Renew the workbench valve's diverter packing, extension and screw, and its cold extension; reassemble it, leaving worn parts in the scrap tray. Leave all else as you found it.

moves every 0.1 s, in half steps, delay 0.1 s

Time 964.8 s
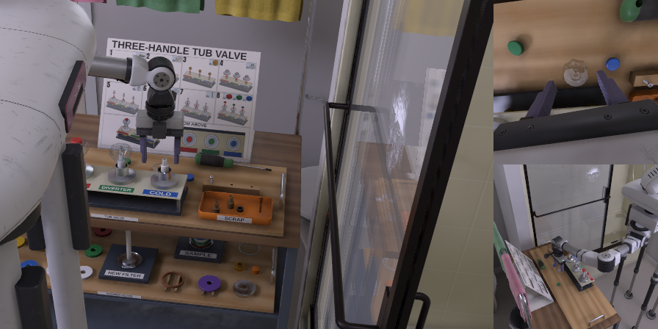C531 R460700578500600500600500504068e374625552

R500540500
R500536500
R500528500
R500516500
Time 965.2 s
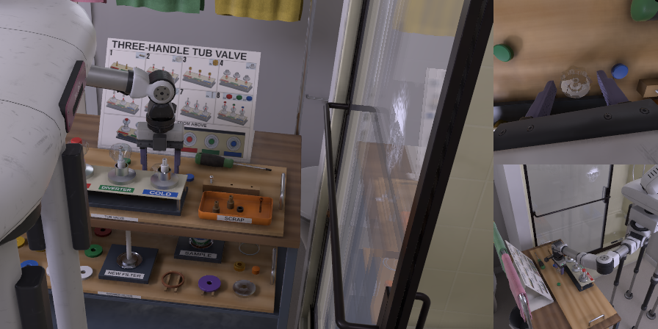C531 R460707578500600500600500504068e374629552

hold
hold
R500500500500500500474
hold
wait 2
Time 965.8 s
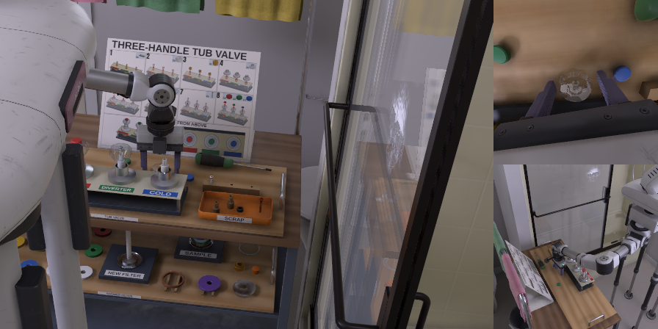C531 R460708578500600500600500504068e374630552

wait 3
R500500500500500500495
hold
hold
R500476500
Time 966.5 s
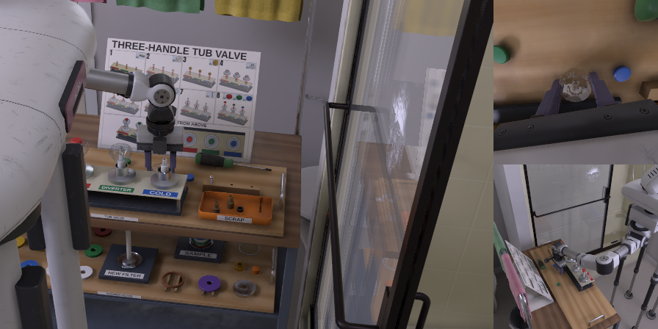C531 R460708578500600500600500504046e374630553

R500448500
R499422498
R500408496e495462494
R505404482498494501500
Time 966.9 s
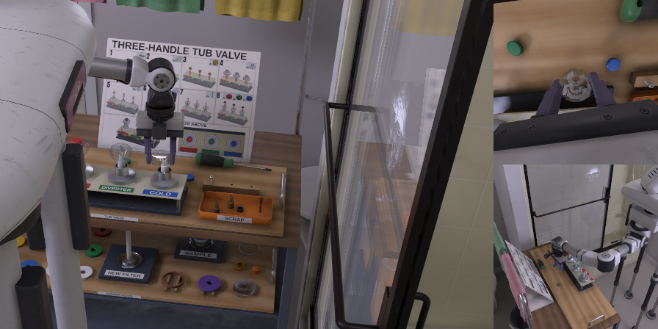C531 R460695578500600500600500504046e373625552

R508408467498490501500
R513422445500484500500
R517436429500478500500
R518450420501476502500
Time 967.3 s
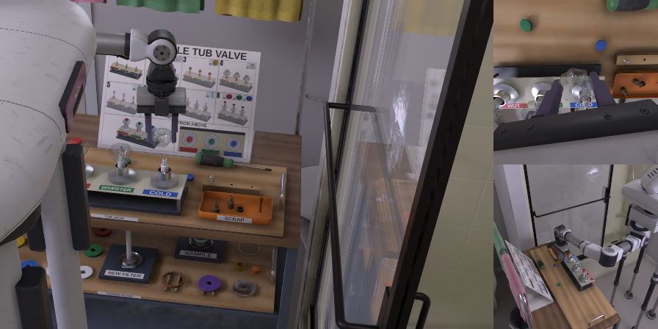C531 R462677569500600500599500514046e373615550

R519462421500476500500
R515482439498482501500
R508500462498490501500
R503508483
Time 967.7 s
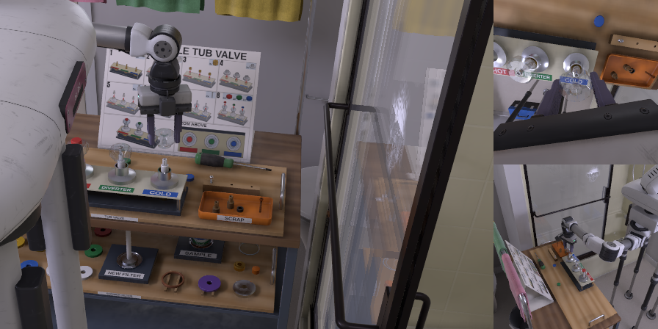C531 R465670554500600500596500529046e374607548

R501504497500498500500
R500500500
hold
hold
hold
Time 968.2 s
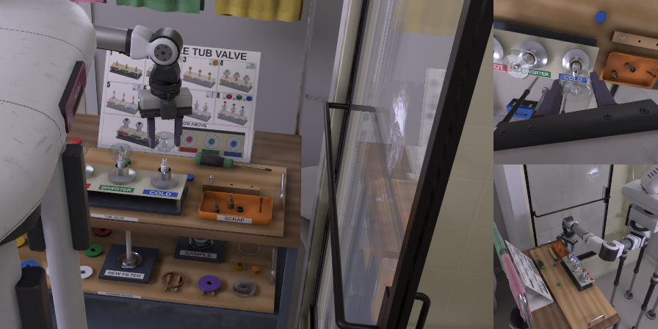C531 R465671553499600500595500530046e375607548

R501502502
R501506502
R500510500
R500512500
R500512500
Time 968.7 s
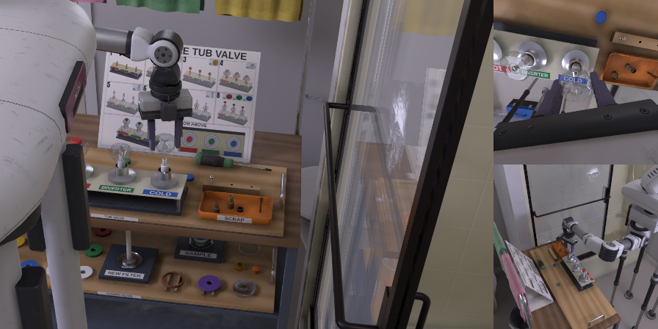C531 R465673553499600500595501530046e375608548

R500512500
R500512500
R500510500
R500510500
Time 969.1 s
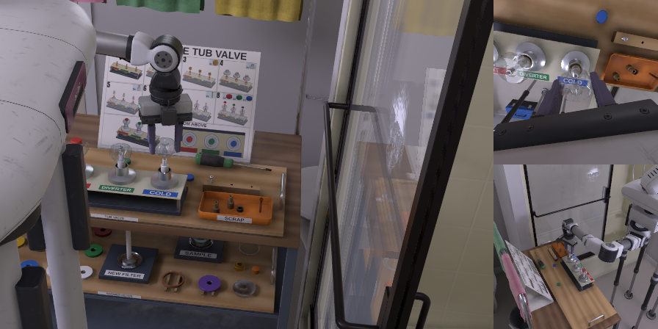C531 R465676553500600500595500530046e375609549

R500510500
R500512500
R500512500
R500512500
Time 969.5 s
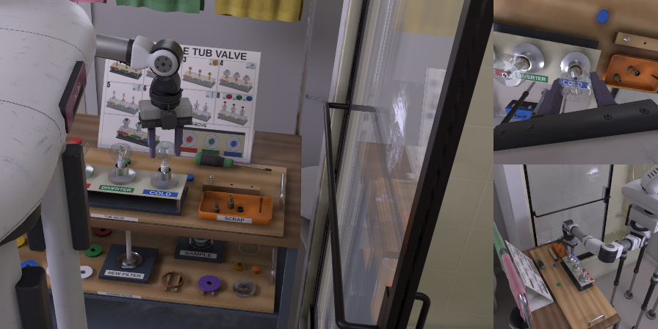C531 R465678553499600500595501530046e375610549

R500510500
R500510500
R500510500
R500512500
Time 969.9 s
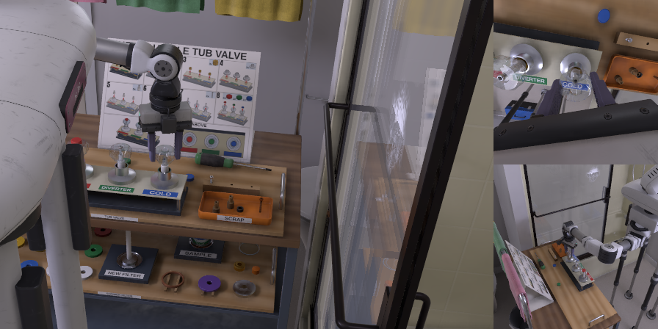C531 R465680553500600500595500530046e375611549

R500510500
R500506500
hold
hold
R500500500
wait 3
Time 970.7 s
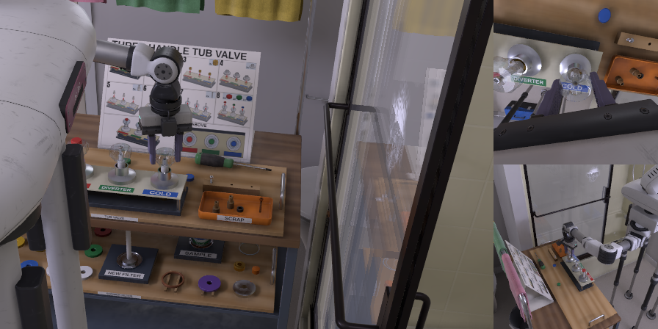C531 R465682553500600500595500530046e375612550

R500500500500500500510
hold
hold
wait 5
R500478500
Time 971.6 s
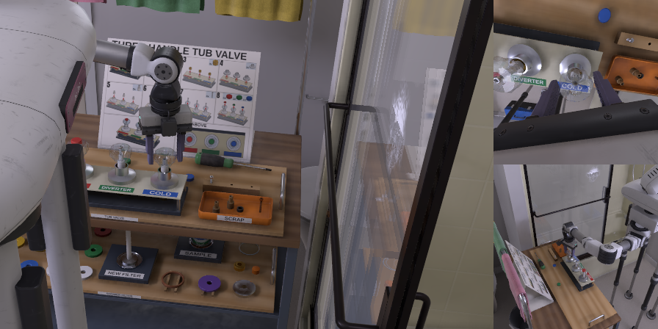C531 R465682553500600500595500530056e375612550

R501450502
R504424503
R512414505500500500488
R539440521
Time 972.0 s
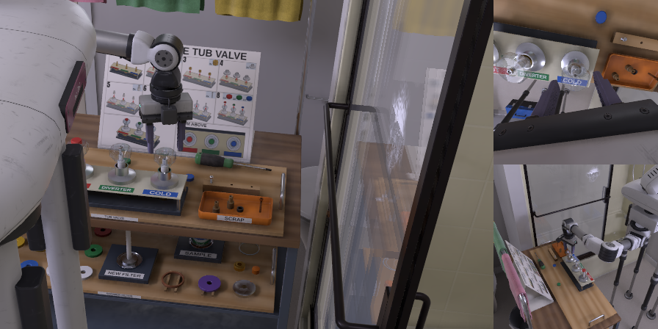C531 R466672553500600500595500530056e375607548

R564482535500500500478
R574526542
R572556542499500498474
R568570538
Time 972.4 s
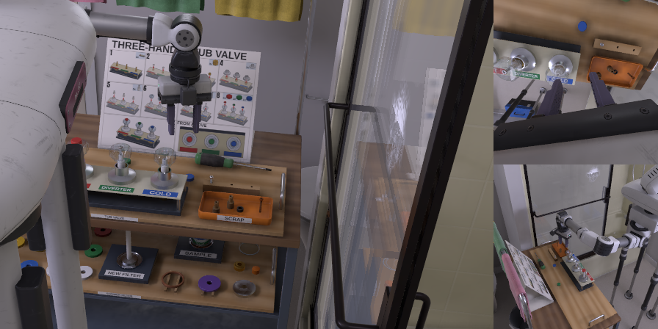C531 R477667559499600500595501530038e387606550

R562578534502500499496
R546586526
R532588520
R517574512
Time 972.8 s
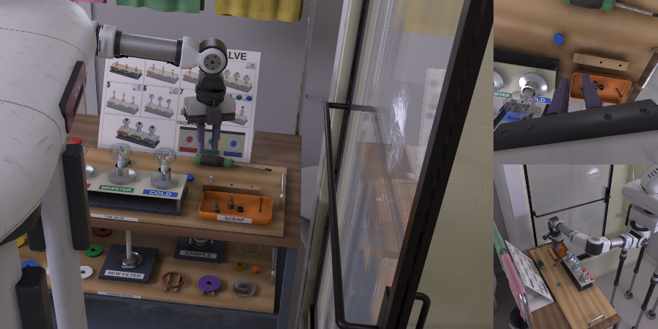C531 R490683566500600500595501530022e400615553

R506552504
R502526499
hold
hold
